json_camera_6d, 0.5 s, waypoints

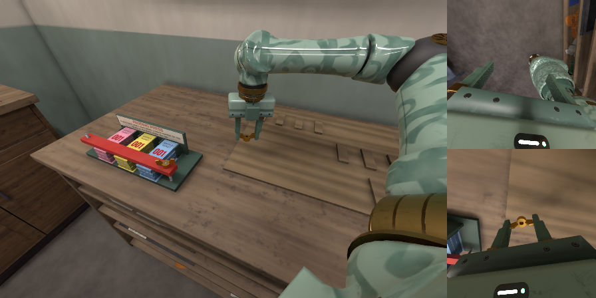R 69 -41 496, 0 74 67, 100 -1 1, 44. L -436 362 87, 0 75 66, 80 -40 45, 110. Base. Head -37 41. Camera 387, 0 -75 -66
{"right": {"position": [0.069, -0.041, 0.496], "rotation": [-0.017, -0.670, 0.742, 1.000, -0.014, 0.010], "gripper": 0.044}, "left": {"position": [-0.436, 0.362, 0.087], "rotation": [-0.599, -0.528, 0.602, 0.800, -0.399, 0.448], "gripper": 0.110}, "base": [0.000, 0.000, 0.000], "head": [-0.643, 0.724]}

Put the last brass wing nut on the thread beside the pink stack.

{"right": {"position": [0.048, -0.056, 0.477], "rotation": [-0.343, -0.622, 0.704, 0.939, -0.231, 0.254], "gripper": 0.035}, "left": {"position": [-0.436, 0.362, 0.087], "rotation": [-0.599, -0.528, 0.602, 0.800, -0.399, 0.447], "gripper": 0.110}, "base": [0.000, 0.000, 0.000], "head": [-0.643, 0.724]}
